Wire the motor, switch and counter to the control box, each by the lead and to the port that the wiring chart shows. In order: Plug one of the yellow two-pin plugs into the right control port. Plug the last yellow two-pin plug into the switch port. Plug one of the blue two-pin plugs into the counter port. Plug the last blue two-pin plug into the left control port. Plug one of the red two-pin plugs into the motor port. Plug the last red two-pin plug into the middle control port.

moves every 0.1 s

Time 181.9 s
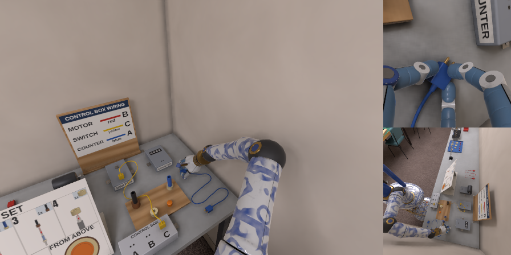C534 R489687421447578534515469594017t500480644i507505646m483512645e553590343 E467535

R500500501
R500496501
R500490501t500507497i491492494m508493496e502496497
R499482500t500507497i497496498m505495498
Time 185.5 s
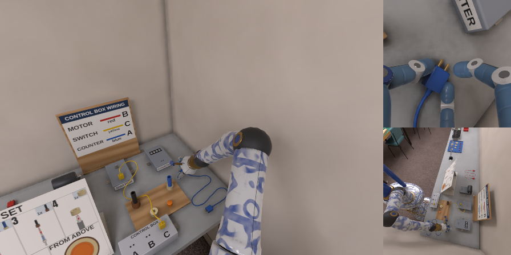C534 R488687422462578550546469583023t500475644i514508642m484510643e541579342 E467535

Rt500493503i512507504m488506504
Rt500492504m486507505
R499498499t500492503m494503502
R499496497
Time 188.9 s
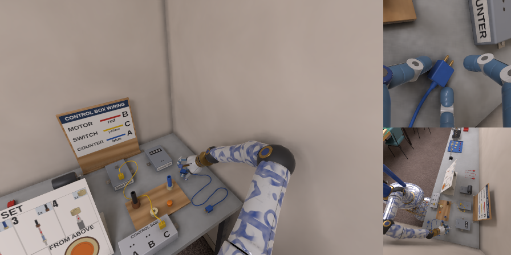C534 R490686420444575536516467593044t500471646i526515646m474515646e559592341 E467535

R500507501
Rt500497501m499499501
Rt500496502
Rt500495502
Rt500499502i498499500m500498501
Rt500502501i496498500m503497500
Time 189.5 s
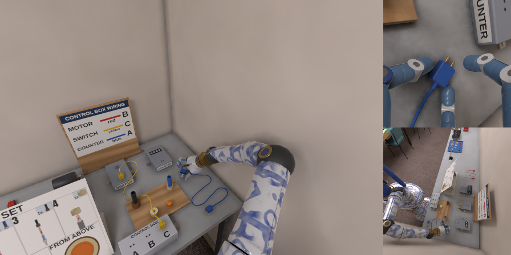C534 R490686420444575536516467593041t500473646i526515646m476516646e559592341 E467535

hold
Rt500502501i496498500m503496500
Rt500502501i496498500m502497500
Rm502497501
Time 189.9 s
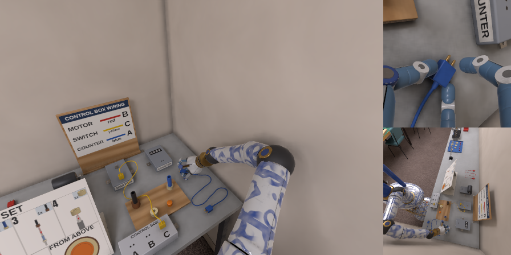C534 R490687420444575536516467593029t500479645i521513646m481513646e559593341 E467535

Rt500496502i496498501m498499501
Ri496497501
Ri496497500
Ri495496499
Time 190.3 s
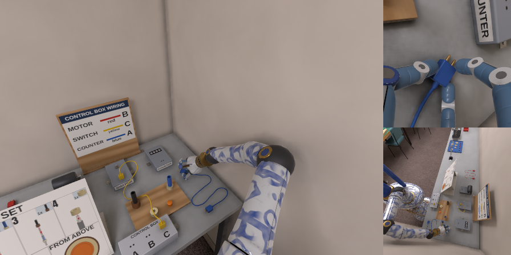C534 R490687420444575536516467593026t500479645i517510647m481513646e559593341 E467535

Ri494497499
Ri495497500
Ri496498500
Ri496498500
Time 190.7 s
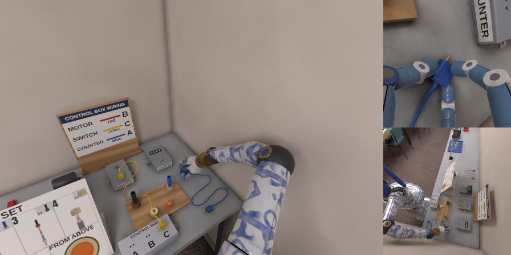C534 R490687420444575536516467593022t500479645i511507647m481513646e559593341 E467535

Ri495497500
hold
Ri495497500
Rt500497501i499499499m499498500
R500504500t500502500i494496496m505496498
Rt500503499i492496495m506495497
hold
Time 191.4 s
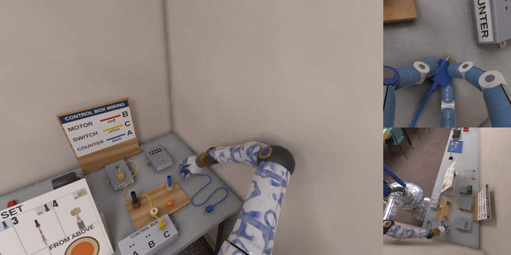C534 R490687420444574536516467593018t500480645i508505647m482512646e559593341 E467535

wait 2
R500502500
R500499500
R500495500
R500489500t500504499m506495497
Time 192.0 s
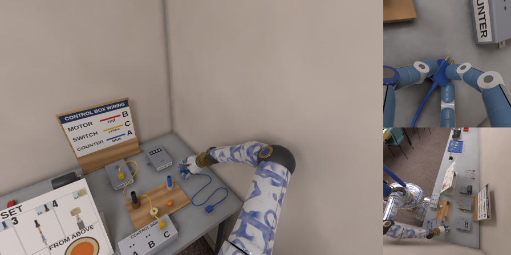C534 R490686420444575536516467593015t500479645i504502645m482512645e559592340 E467535

R500482500t500506498i498498499m507494497
R500478500i502500501m506495498
R500481500i501500500m507494497
R500487500t500506497m506493497
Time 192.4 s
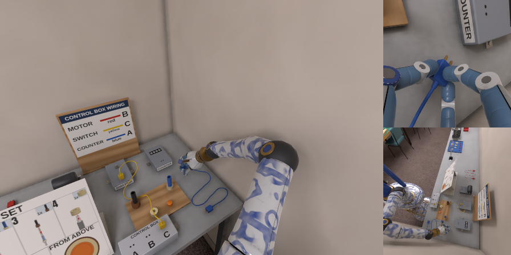C534 R490679420444575536516467593013t500480645i503501644m483512645e558586338 E467535

R500493500i499499500
Rm505492496
hold
Ri501500500m505491496
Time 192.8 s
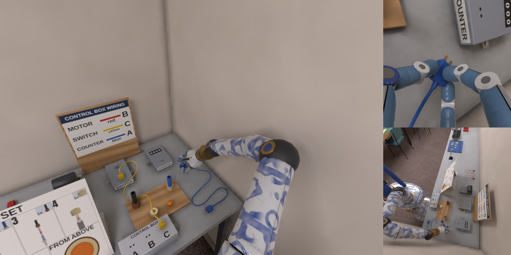C534 R490676420444575536515467593013t500479645i503501644m483511645e558585338 E467535

hold
hold
hold
Rt500505498i497499498m504494498
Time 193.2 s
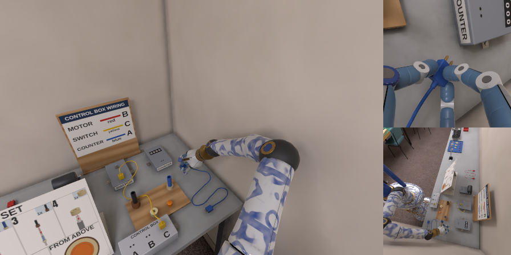C534 R490676420444575536516467593014t500479645i503501644m483510645e558585338 E467535

R500498500t500504499i498500499m503496499
R500494500
R500488500501500500500i501501501m503495498
R499481500502499499500i499500500m504495498
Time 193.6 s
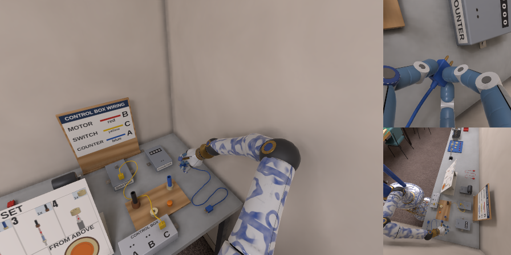C534 R490674420444575537515466593013t500479646i502501643m482511646e558584337 E467535

R497478501503496498500
R495480501506492496500
R494485502509488493500
R493492502512484491500i502500501m503495498
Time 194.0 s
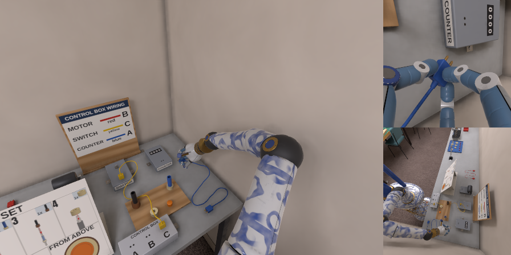C534 R489666420445575537503457590013t500479646i502501643m482511646e556579335 E467535

R491498502514482490500i501500500m504495498
R491500502515481490500t500506497i498498498m506494497
R491500502514481490500t500507497i496498497m507493496
R491500503514482489500t500508497i495497497m508493496
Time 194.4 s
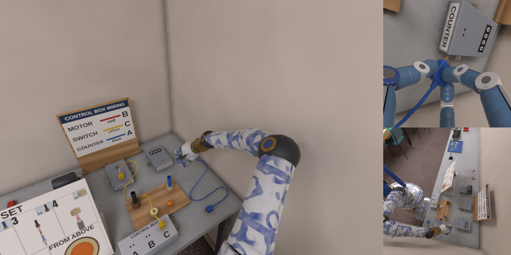C534 R485665421446575538472441576012t500480645i501501643m482511646e556580336 E467535

R491500503514482489500t500509496m509491495
R491499502515481489500t500510496i495497497m510491494
R492500502514481489500
R491500502514482488500
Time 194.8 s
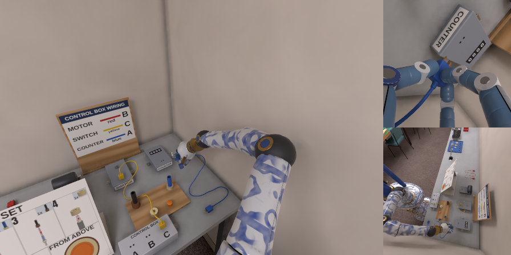C534 R481665423447575539444434551011t500480645i500500642m482510645e554581338 E467535

R490500502514482488500
R490499502514481489500
R491499503513481489500e499505504
R492500502513482488500e498504504
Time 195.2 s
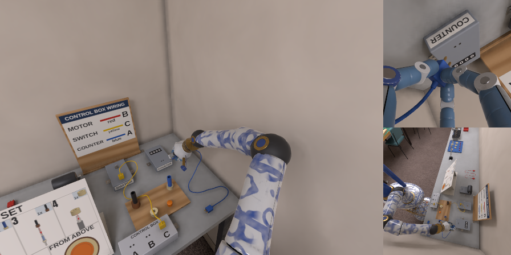C534 R477665424449576541423438518011t500480645i500500642m482510645e552582339 E467535

R491500502513482488500e495502504
R491500502513481488500i497497498
R491500502513481488500
R491500502513481488500
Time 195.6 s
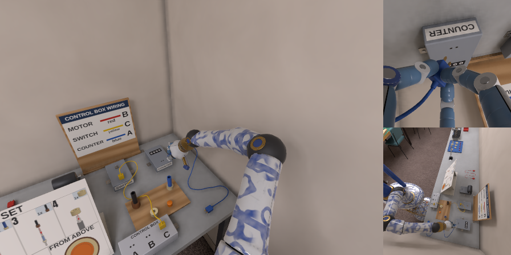C534 R473665425451576542413453484011t500480645i500500642m483510645e550583341 E467535

R491500502513481488500
R491500503513481488500
R491499503513482488500
R491499502513482487500
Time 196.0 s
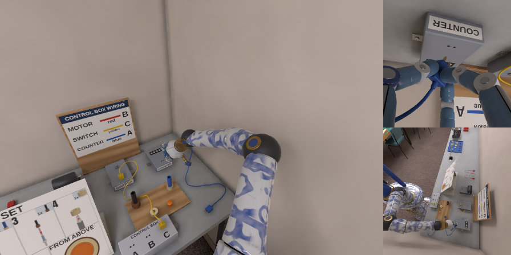C534 R470665426453577544416475453011t500480645i500500642m483510645e548584343 E467535

R491499502513481487500
R491500502512481487500
R492501502512482488500t499510495i498497499
R491502502511483488500
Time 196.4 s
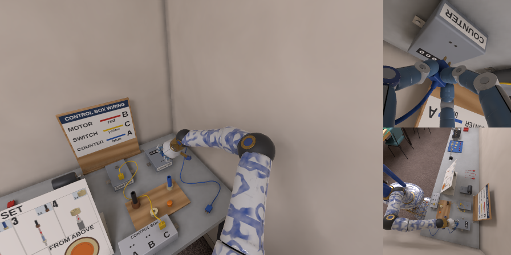C534 R466665427455577545430501429011t500480645i500500642m483510645e545585344 E467535

R492505502510484489500
R495508502508488492500
R497510501505493495500
R498509500502497498500t500507497i502499501m506493497
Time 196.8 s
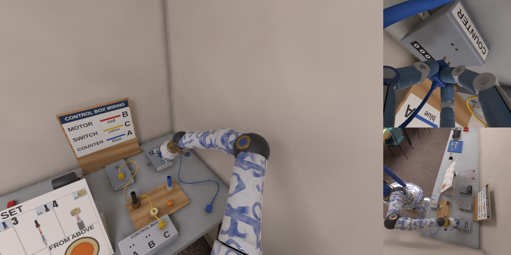C534 R463669427456577546445518418011t500480645i500499643m483510645e542586346 E467535

R499507500i503500501
R501503500500500500500
Ri501500500
R500500500
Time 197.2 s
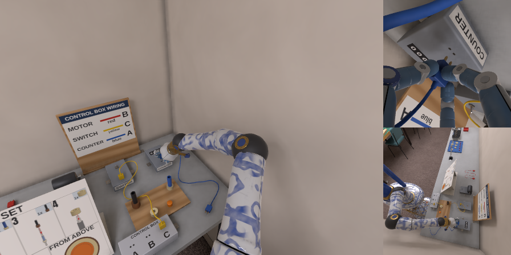C534 R463671427456577546446518418013t500480645i503500644m482511646e542587346 E467535

hold
hold
hold
R500501501499499498500
R499502502498497497500
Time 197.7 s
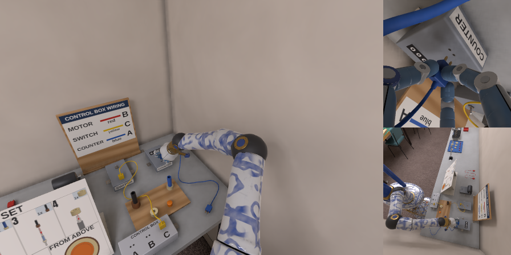C534 R463671428457578545447519417013t500480645i503499644m482511646e542588347 E467535

R499503502497497497500
R499503502497498497500i499500499
R499504501498498498500
R499505501
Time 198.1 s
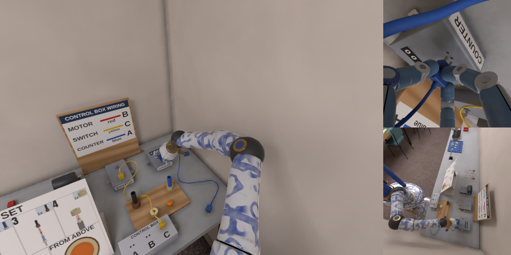C534 R463673428458581541451517415012t500480645i502500643m482511646e541592348 E467535

R501504501
R501504500
R500505500
R500504500
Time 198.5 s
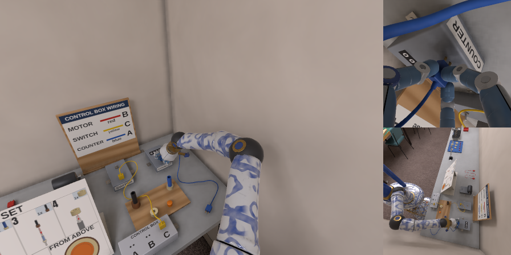C534 R463675429458581541451517415012t500480645i502500643m482511646e541593349 E467535

Rt500506497i496499498m507494496
Rt500507497i495499497m508493496
Rt500508496i495498497m509492495
Rt500509496i494497496m511491494
Rt500512494i491495494m514489492
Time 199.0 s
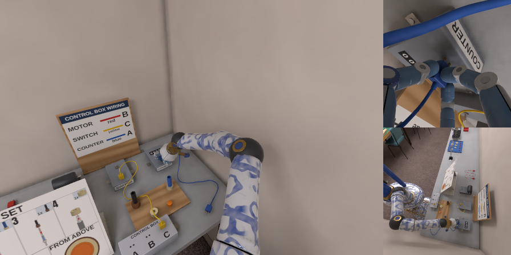C534 R463675429458581541451518415011t500480645i501500642m482511646e541593349 E467535

Rt500519490i483491486m522484485
R499501500t500522488i480489483m526482482
R499502500i480489482
R499502501
